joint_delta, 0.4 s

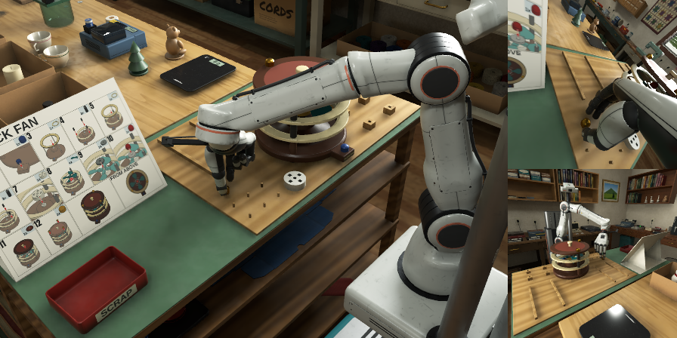R joints -38 8 106 -63 82 79, 541 214 45, 0 0 -100, 66 -75 0, 32, tips 21 40 176, 33 93 177, 9 93 178, -14 57 93, -30 56 84. Torso joints 305. Base. Camera -240 860 883, 56 -54 -62, -71 -70 -3

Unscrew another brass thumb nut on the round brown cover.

R545473419476613391501t500500500i500500500m500500500r500500500l501500501 B500500500
